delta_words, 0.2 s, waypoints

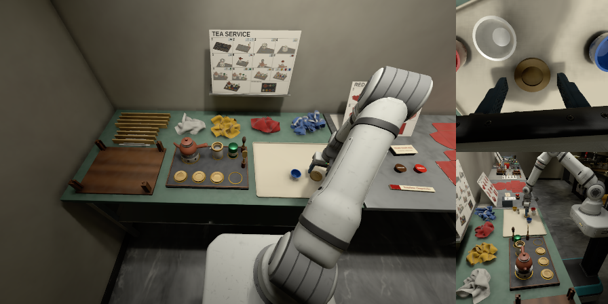R 442 765 490, 0 100 -1, -96 0 29, 71. Base. Camera 806, 0 78 63, 100 0 0

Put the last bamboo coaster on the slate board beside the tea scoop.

R left 1 down 16 away 1 B500500500
